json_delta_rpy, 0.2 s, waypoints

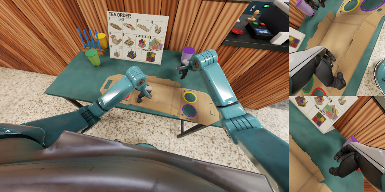R 608 -134 79, 0 0 -100, 100 8 0, 31, tips 15 24 124, 21 70 125, 4 70 125. L 424 73 10, -33 16 -93, -84 40 36, 29, tips 16 -17 107, 16 -77 107, 6 -43 74. Base. Camera 146 13 532, 50 10 -86, 20 -98 0

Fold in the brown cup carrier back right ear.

{"right": {"position": {"x": 0.7, "y": 0.0, "z": -0.6}, "rotation": {"roll": 0.0, "pitch": 0.1, "yaw": 0.0}, "grip": 0.33, "thumb": {"thumb_x": 0.1, "thumb_y": -0.5, "thumb_z": 0.1}, "index": {"index_x": 0.0, "index_y": 0.3, "index_z": 0.0}, "middle": {"middle_x": 0.0, "middle_y": 0.1, "middle_z": 0.0}}, "left": {"position": {"x": -0.4, "y": 1.2, "z": -5.9}, "rotation": {"roll": 0.3, "pitch": 0.6, "yaw": 0.0}, "grip": 0.31, "thumb": {"thumb_x": -1.1, "thumb_y": -0.1, "thumb_z": -1.0}, "index": {"index_x": -1.0, "index_y": -3.8, "index_z": 1.3}, "middle": {"middle_x": 0.0, "middle_y": -0.7, "middle_z": 0.1}}}
